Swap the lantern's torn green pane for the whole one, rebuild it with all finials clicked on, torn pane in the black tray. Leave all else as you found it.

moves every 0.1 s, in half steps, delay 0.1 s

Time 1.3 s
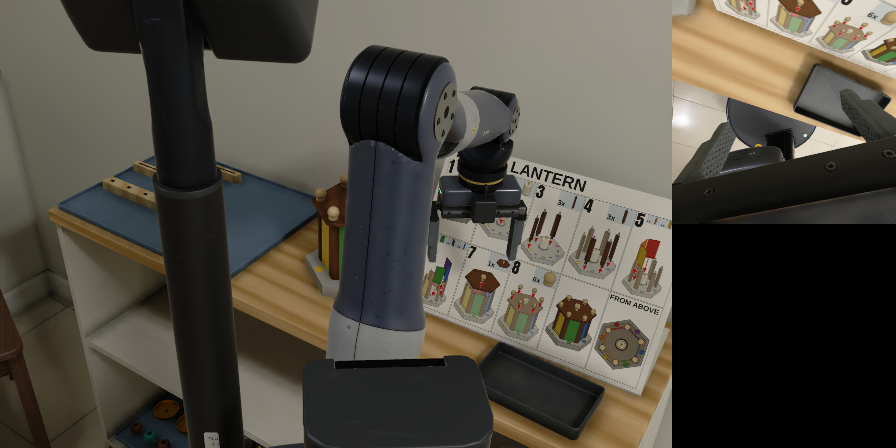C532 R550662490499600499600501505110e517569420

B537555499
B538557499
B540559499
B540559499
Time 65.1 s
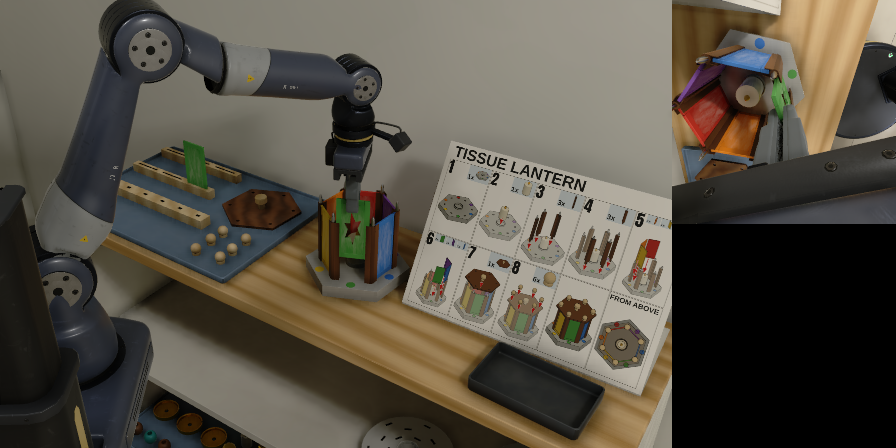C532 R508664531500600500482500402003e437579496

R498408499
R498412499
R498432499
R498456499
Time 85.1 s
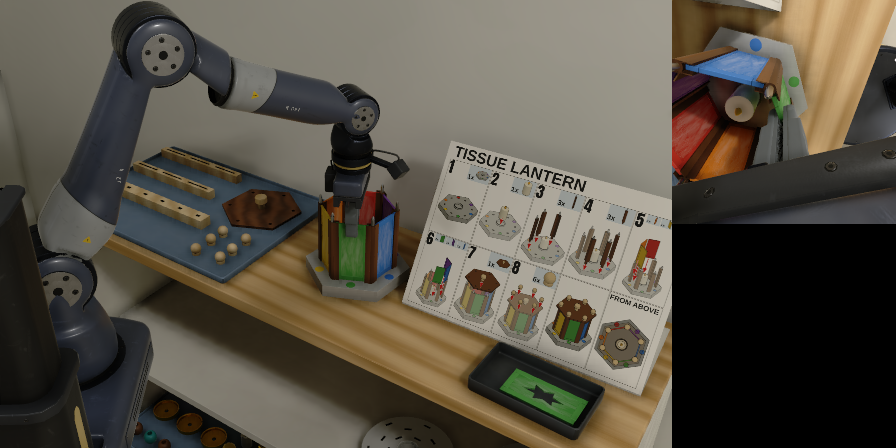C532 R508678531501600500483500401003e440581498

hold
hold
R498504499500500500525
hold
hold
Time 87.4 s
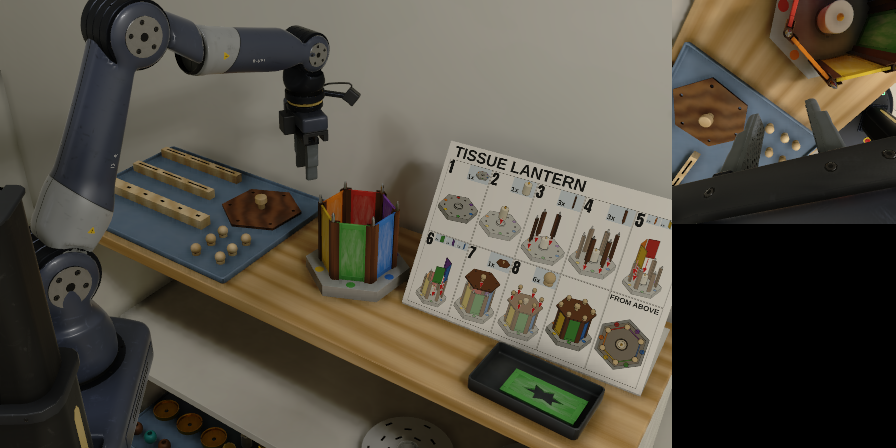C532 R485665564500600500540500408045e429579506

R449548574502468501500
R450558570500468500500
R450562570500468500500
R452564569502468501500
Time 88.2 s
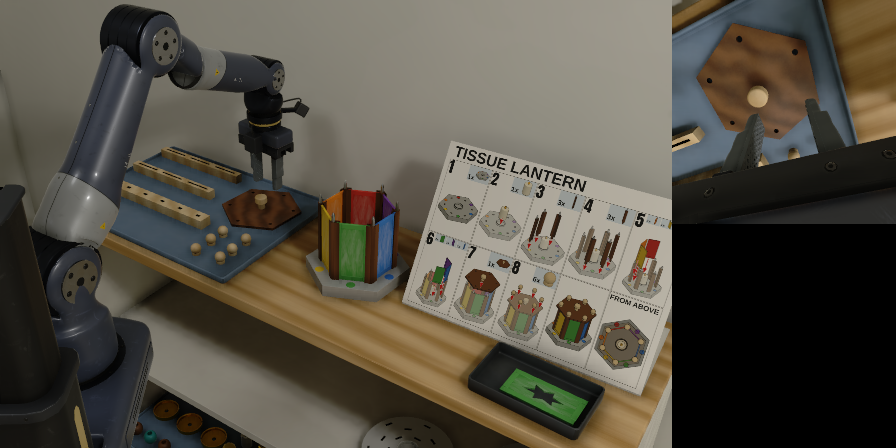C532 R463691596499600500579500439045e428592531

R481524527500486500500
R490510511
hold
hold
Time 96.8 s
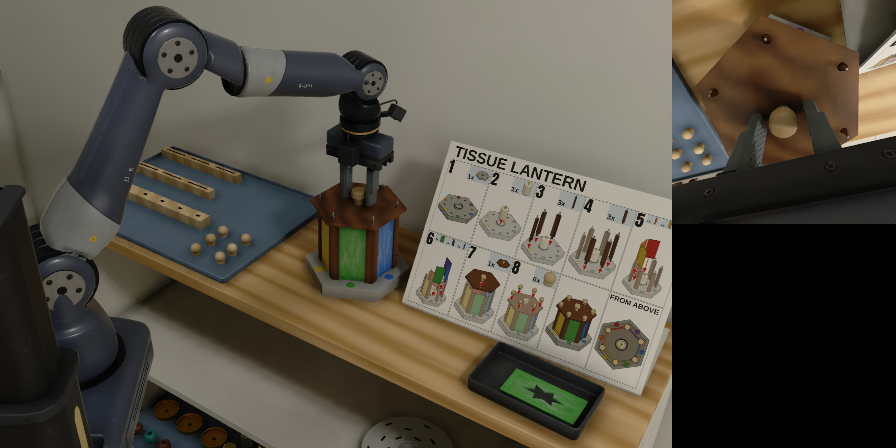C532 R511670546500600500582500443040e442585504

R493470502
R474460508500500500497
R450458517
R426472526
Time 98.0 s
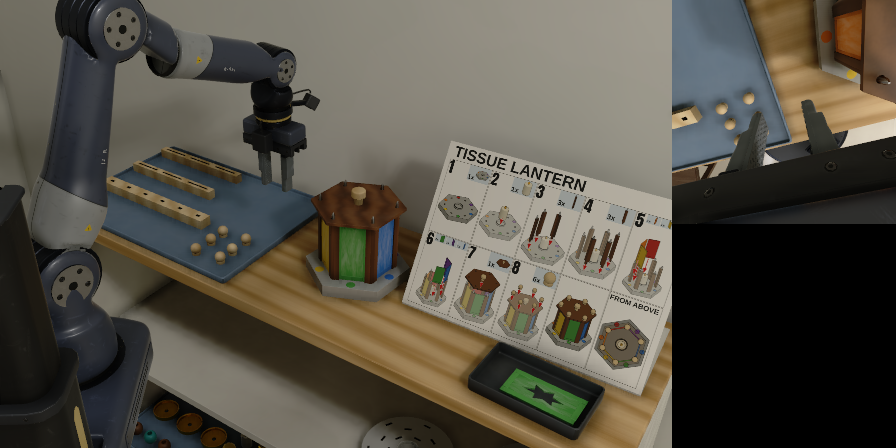C532 R470676561500600499583499444037e422576505

R448584519502500501500
R450580519
R452570518
R465552512
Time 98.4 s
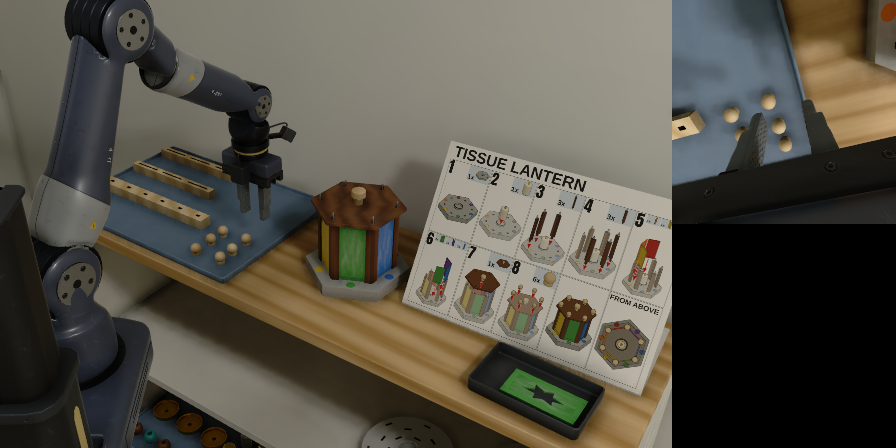C532 R460691565500600499583500444037e422578511

R479532506
R491514503
hold
hold
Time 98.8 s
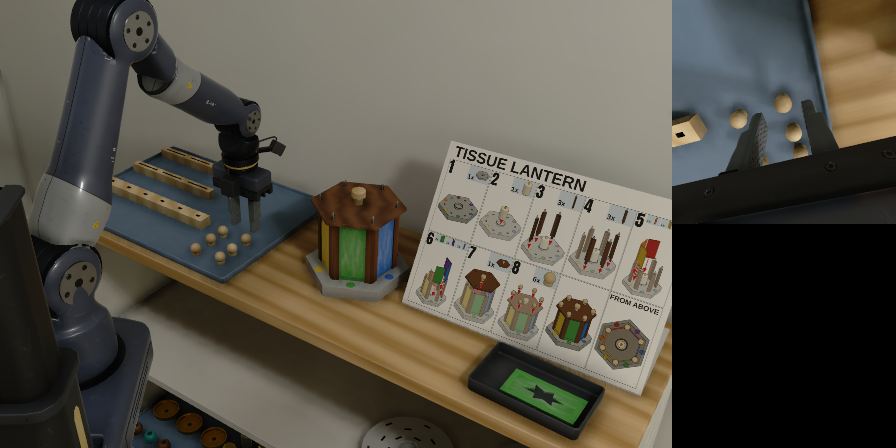C532 R456698567500600500583500444037e423581515

hold
hold
hold
R501500498
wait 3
R500506500
R500516500
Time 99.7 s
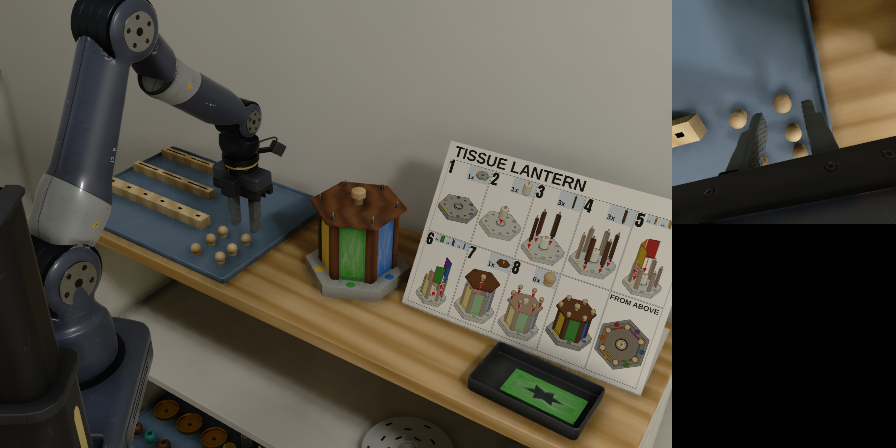C532 R456698566500600500583500444037e423581515

R500530500
R498538499
R498534499
R500522500
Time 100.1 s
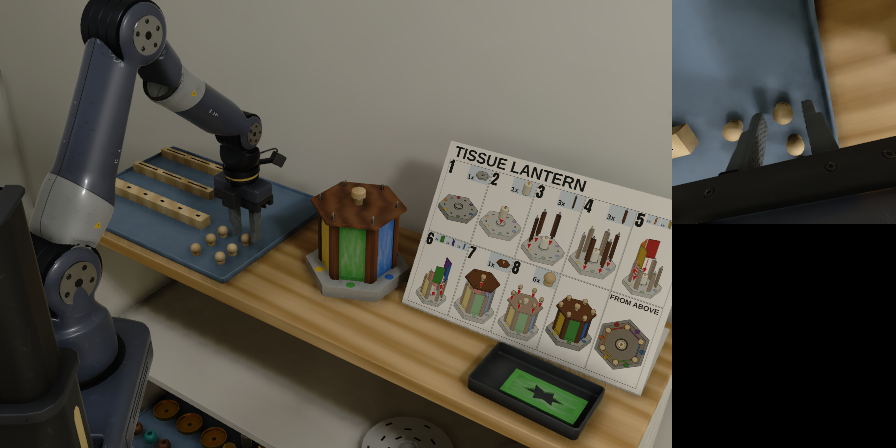C532 R456705567500600500583500444037e425584519

R500510500
hold
hold
R499500497500500500462
hold
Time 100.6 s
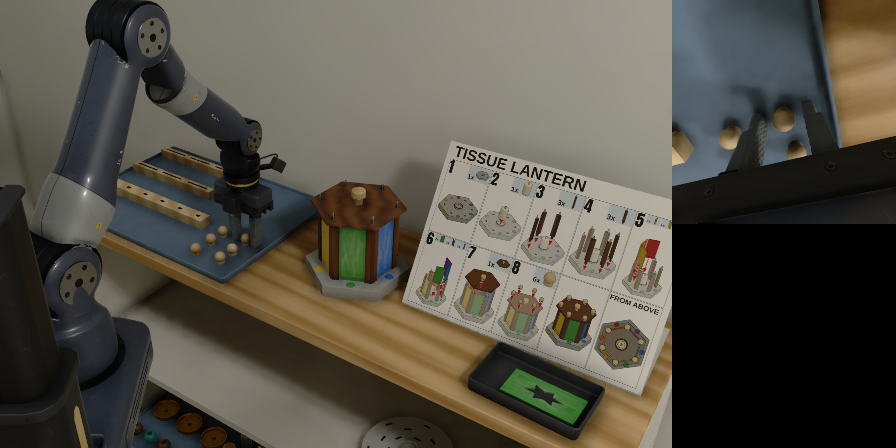C532 R456707567500600500583500444037e426584520

hold
R500498500
hold
hold
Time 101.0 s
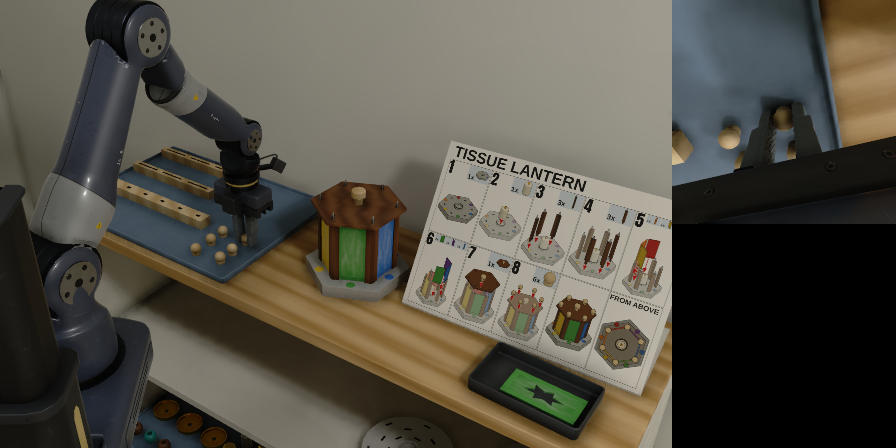C532 R456707567500600500583500444019e426584520

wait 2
R501486498
R503468497
R513444494
R524424491
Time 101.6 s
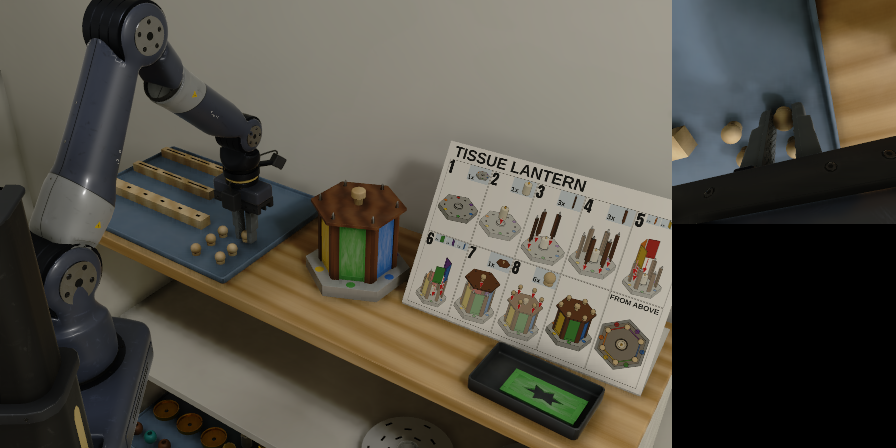C532 R456704566500600500583500444019e425583518

R538416487
R547414484
R552414481
R554414482
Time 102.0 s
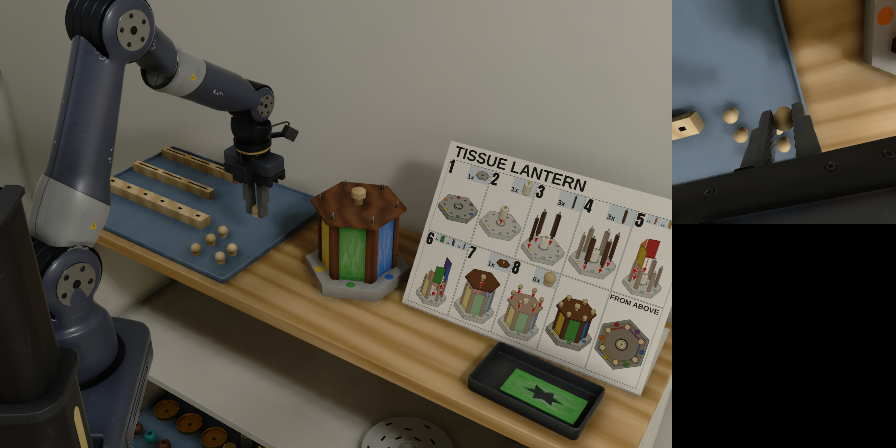C532 R464686564500600500583500444019e423578510

R555416480
R557420479
R569432476
R578450473
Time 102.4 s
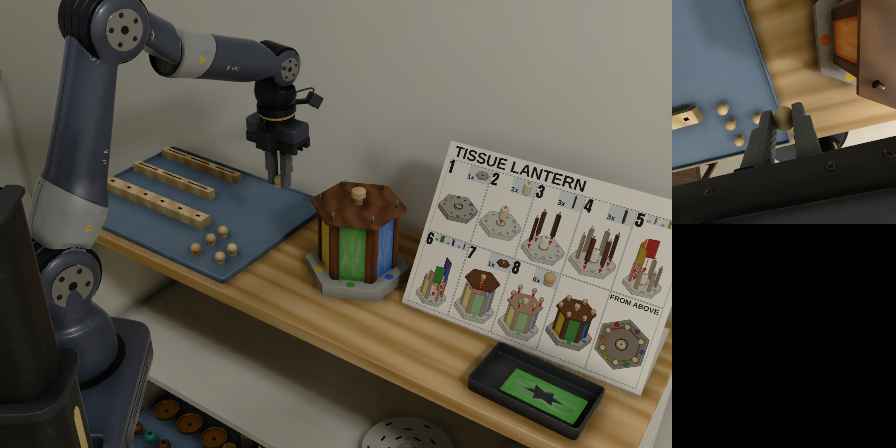C532 R478666559500600500583500444019e424576503

R588470470
R594486470
R598496469
R597500468
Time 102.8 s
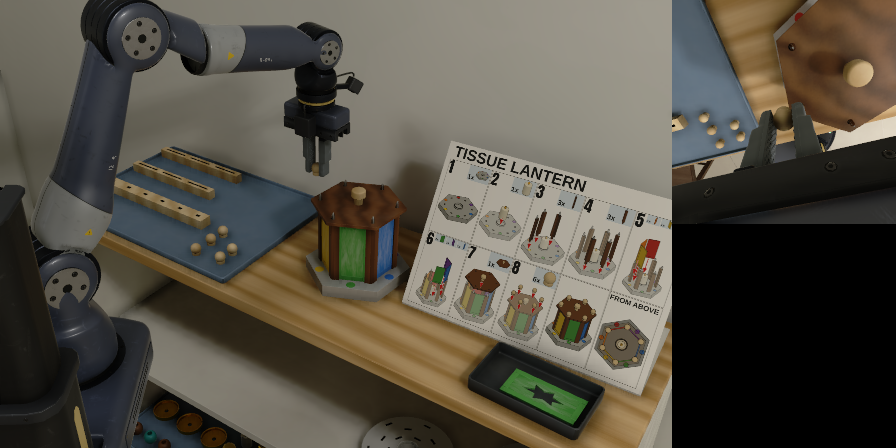C532 R498660553499600500583501444019e435581504

R595500468
R595500468
R590502468
R581506472499500497500
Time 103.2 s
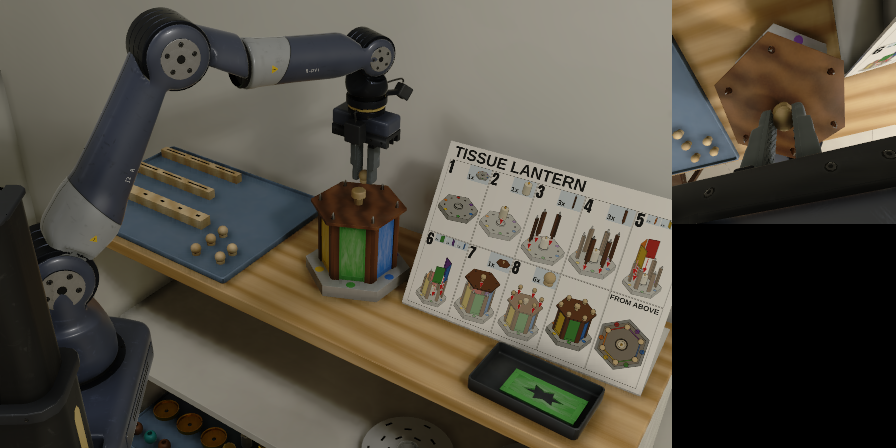C532 R516661547499600500583501444019e445586505

R552514481
R524520491
R507514498
R500504500
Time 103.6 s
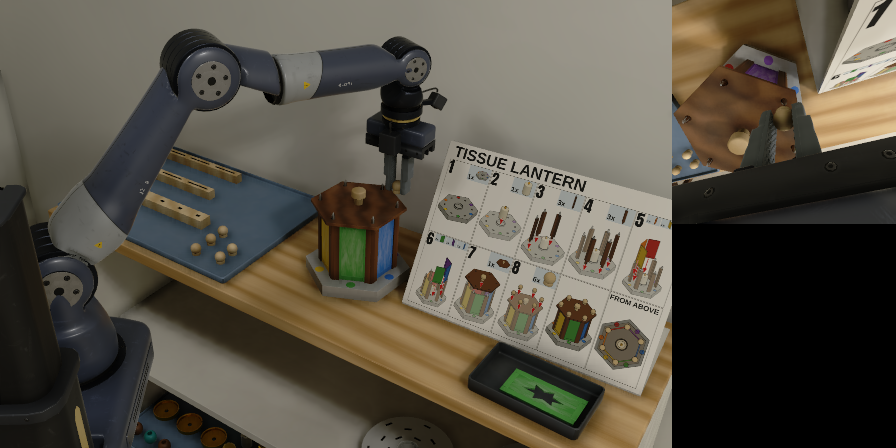C532 R529664543500600500583500444019e454593505

hold
hold
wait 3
R496498501
hold
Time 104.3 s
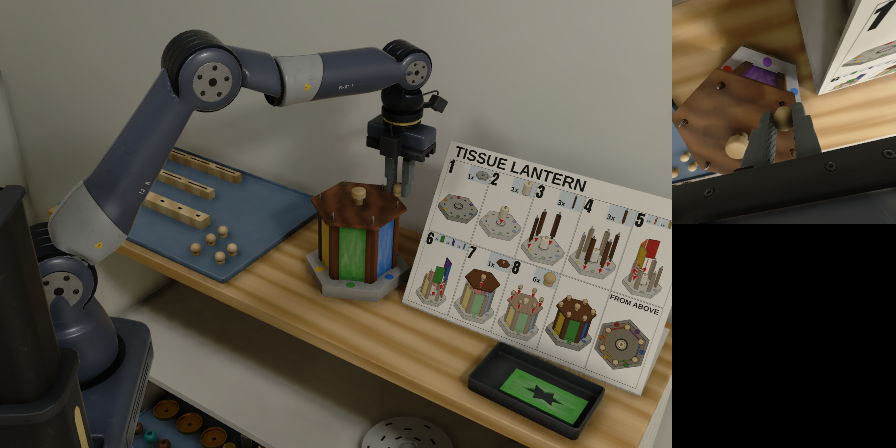C532 R529664543500600500583500444019e454593505

hold
hold
R499504497
R497510495
R497514497
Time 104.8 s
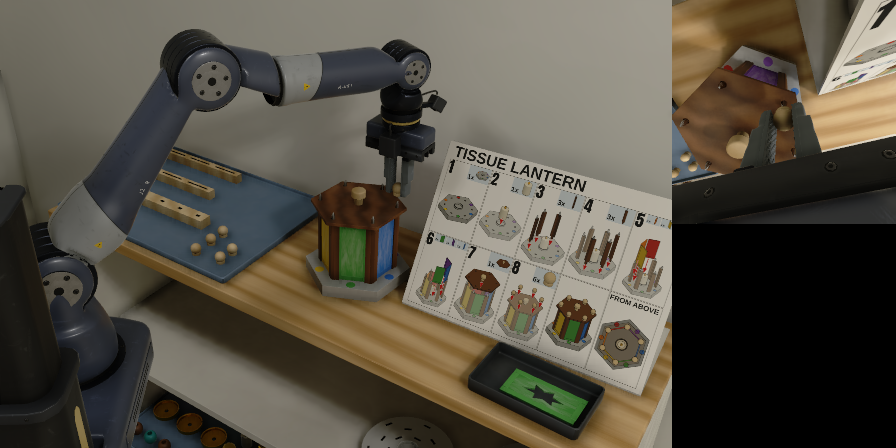C532 R528664543500600500583500444019e454593505

R496516499
R498518499
R498520499
R498520499
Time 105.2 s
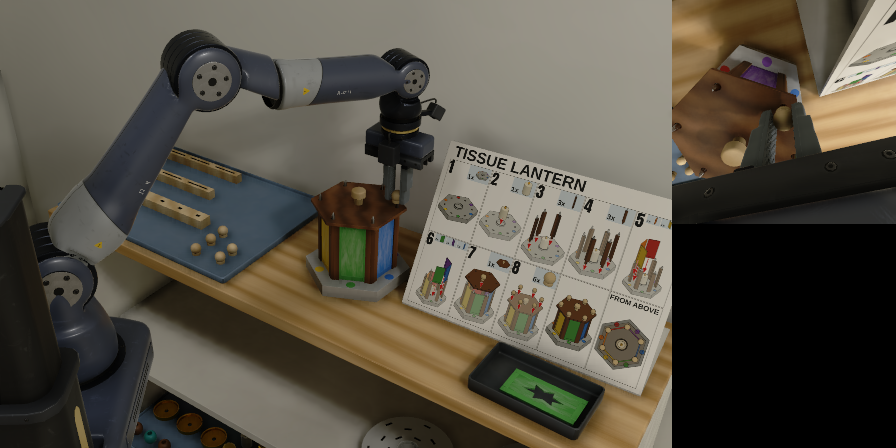C532 R528669542500600500583500444019e454593505

R498516499
R498516499
R498518499
R498512499
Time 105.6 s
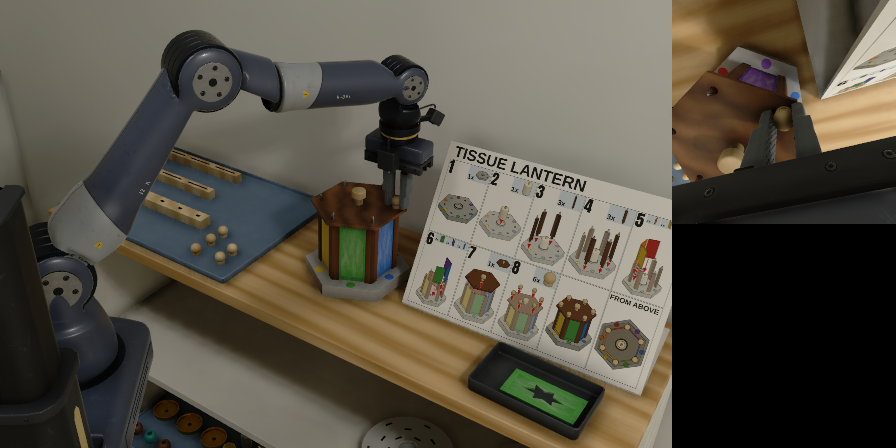C532 R528671542501600500583499444019e454594505

R498504499
R498496499499500502500
R499490497
R499488497
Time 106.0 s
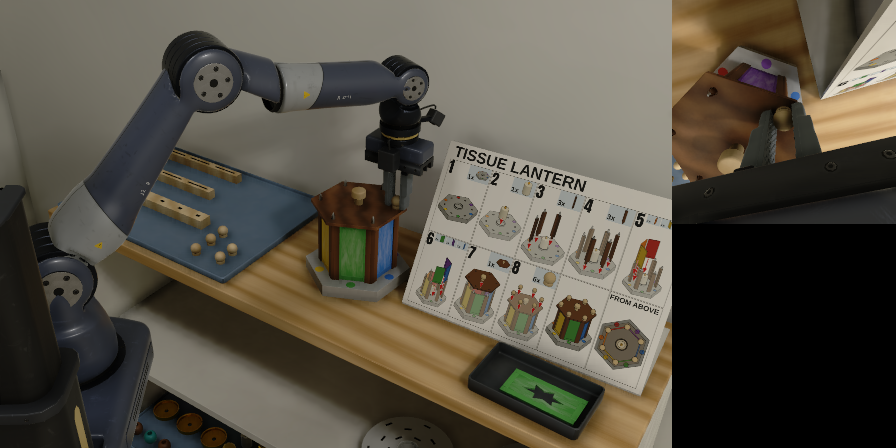C532 R528670542500600500583500444019e454594505

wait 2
R498498499
hold
R498504499
R498508499500500500517
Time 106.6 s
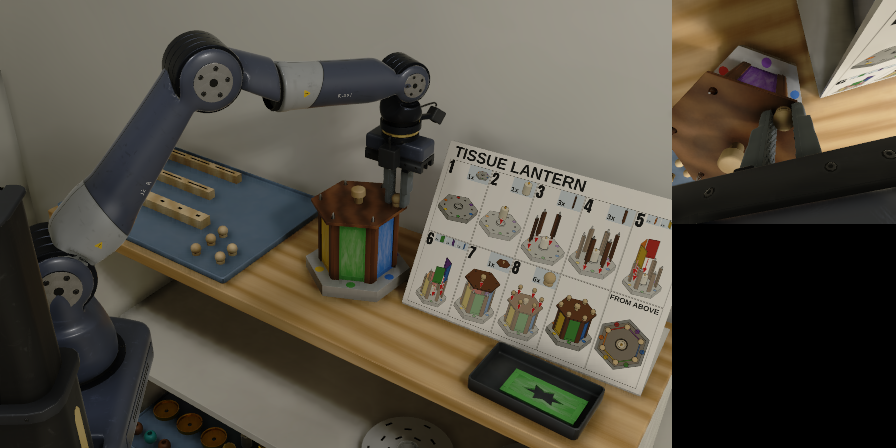C532 R528669542500600500583500444019e454594505

R498506499
R498502499
hold
hold
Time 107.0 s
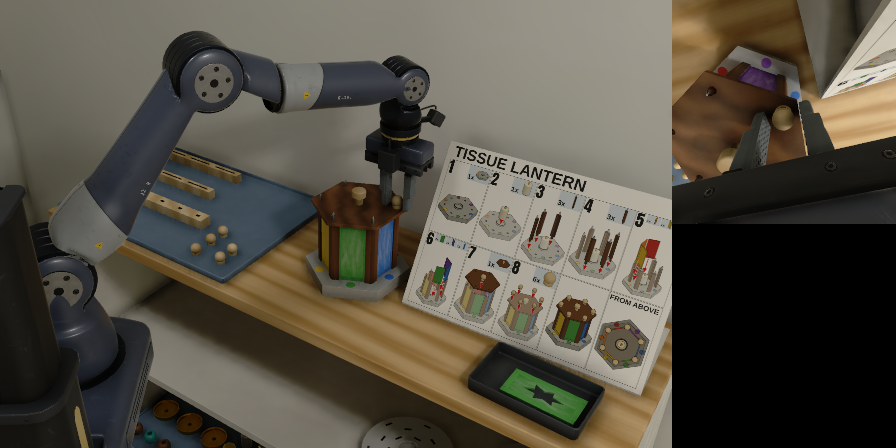C532 R528671542500600500583500444036e454594505

hold
R498482499
R494466500
R469454505500500500503
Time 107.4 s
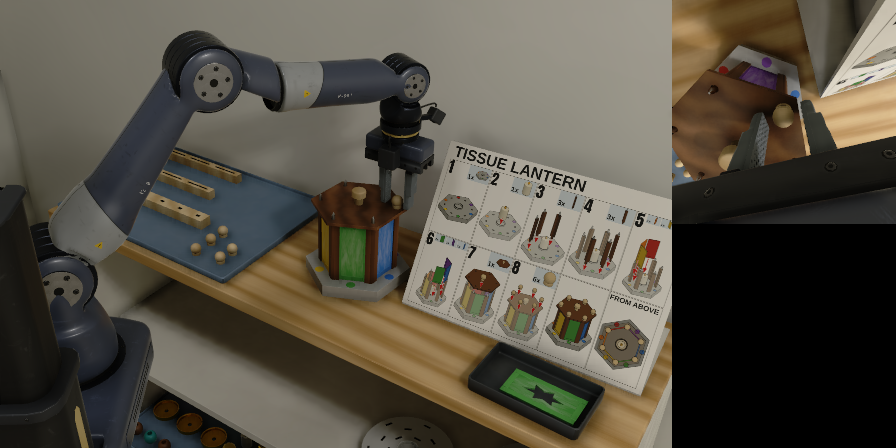C532 R528668542500600500583500444036e454594505

R440454510
R415470516
R399490520
R389498523
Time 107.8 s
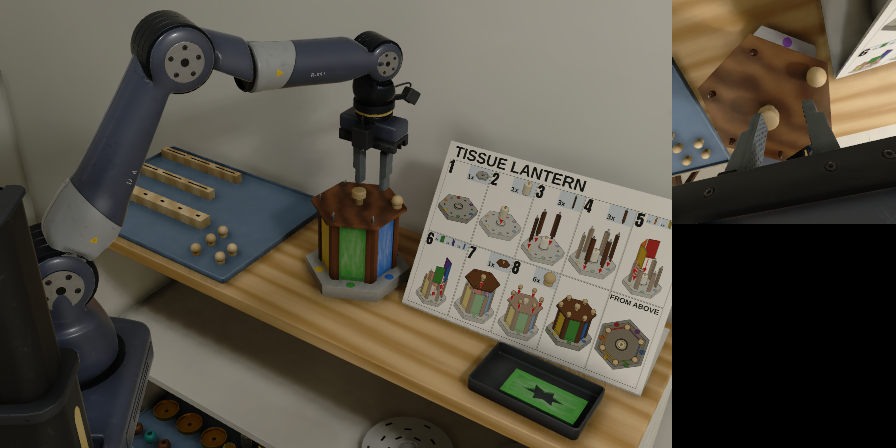C532 R511661546500600500583500444039e441583503

R390498521
R390500521
R390504521
R396520521
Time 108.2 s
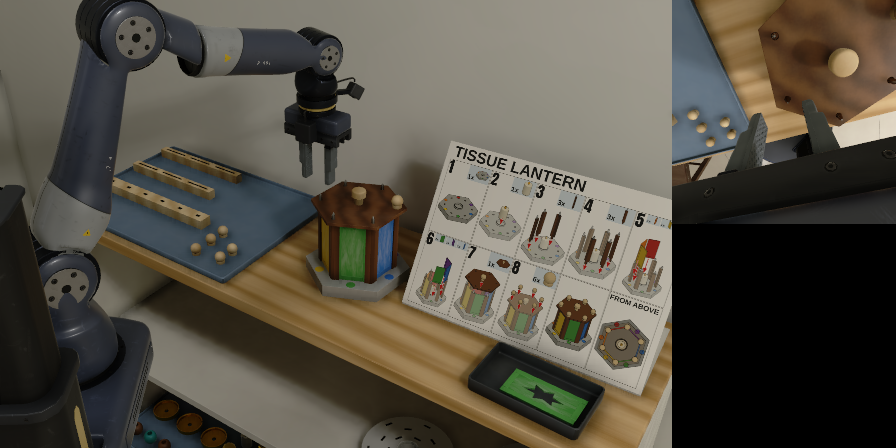C532 R487662551500600499583499444039e425576500

R403540519501500503500
R415562516
R425576516
R431584513
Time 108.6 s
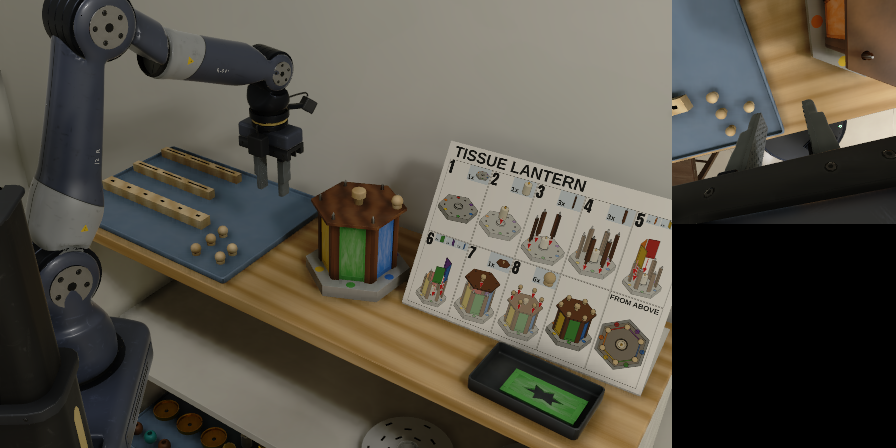C532 R468674555500600500583500444039e419574500

R435584512
R437584513
R441578512
R455558509
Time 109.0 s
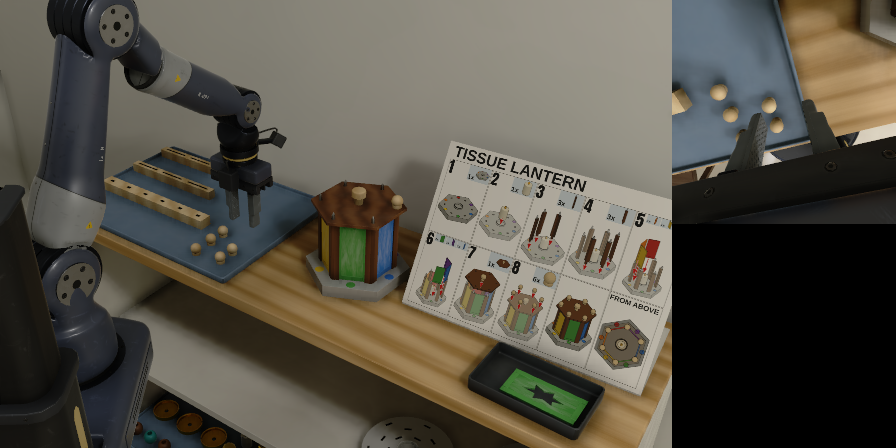C532 R456691557500600499583500444039e419575505

R473536506
R487516502
hold
hold
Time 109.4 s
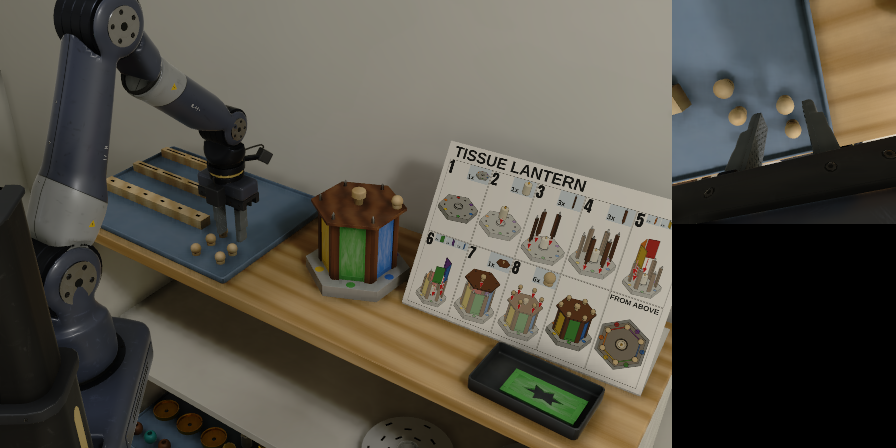C532 R450698558500600500583500444039e419577510

hold
hold
hold
R503500499
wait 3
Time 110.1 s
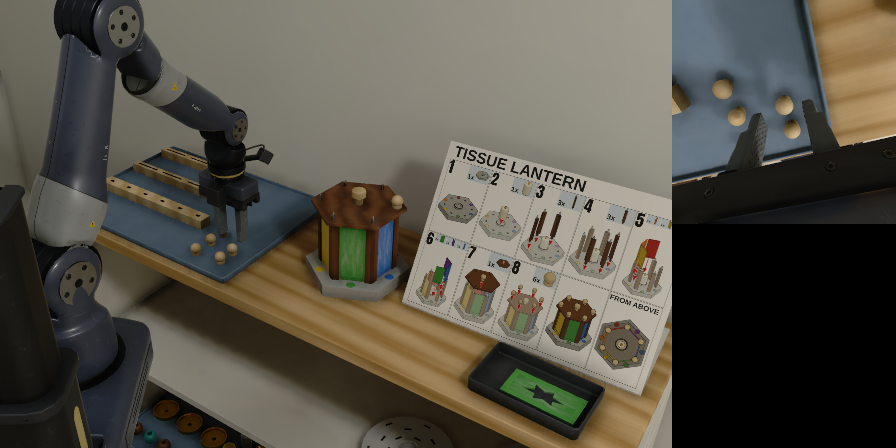C532 R451698558500600500583500444039e419577510

R501508498
R499518497
R499530497
R499538497
R499534497
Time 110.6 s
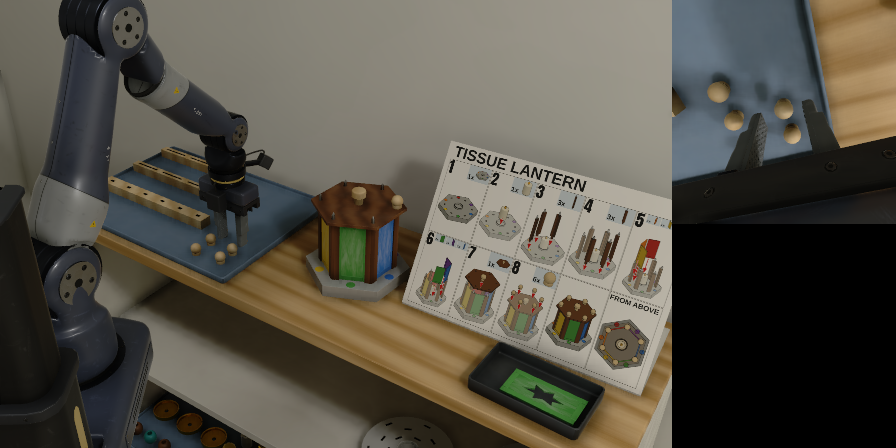C532 R451703558499600500583500444039e422579513

R499522497
R498510499
hold
hold
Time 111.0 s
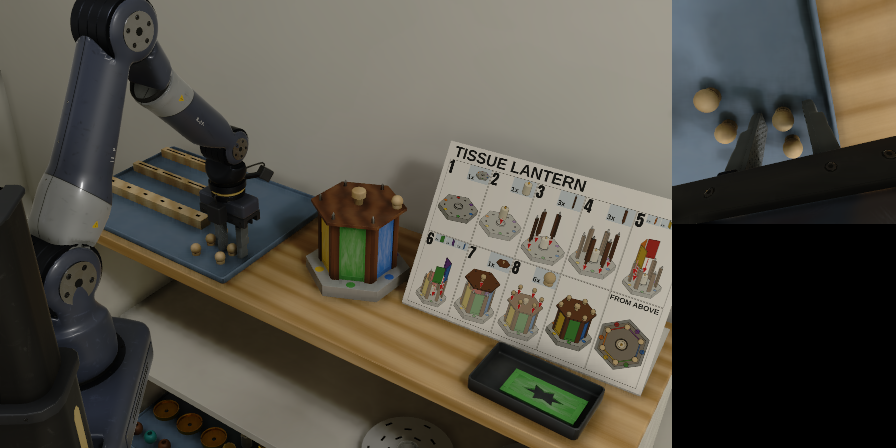C532 R450707558500600500583500444039e423581515

R501500498501500498461
hold
hold
hold
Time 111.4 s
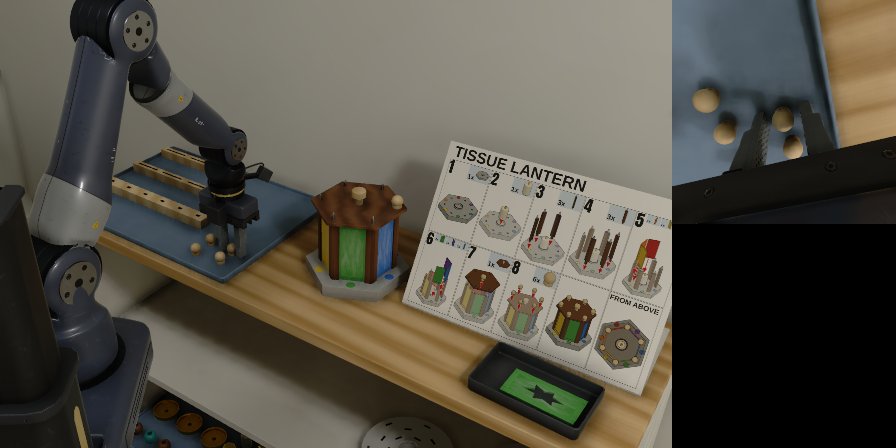C532 R450707557500600500583500444028e423580515

hold
hold
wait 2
R500484500
R503466499
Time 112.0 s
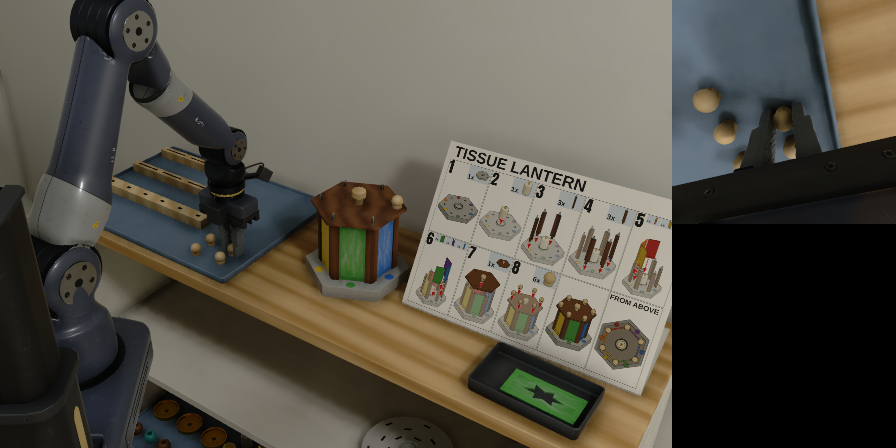C532 R450707557500600500583500444019e422580514

R515440492
R532422485
R547412479
R555412474
